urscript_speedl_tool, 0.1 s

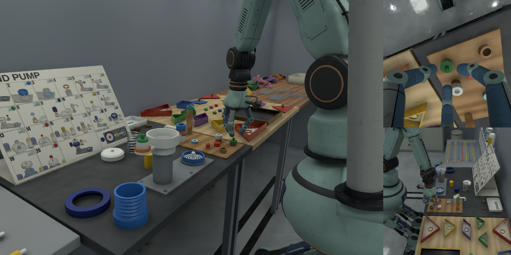R 164 311 922, 0 100 0, -100 0 -10, 37, tips 0 -26 146, 23 13 147, -23 14 147. Base. Camera 376, 1 31 95, 100 -4 0

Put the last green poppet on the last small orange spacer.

speedl(in_tool([0.000, 0.000, 0.094, 0.00, 0.00, 0.00]), a=5)
rq_move(189)
set_thumb([0.000, 0.000, 0.000])
set_index([0.000, 0.000, 0.000])
set_middle([0.000, 0.000, 0.000])
set_base([0.000, 0.000, 0.00])
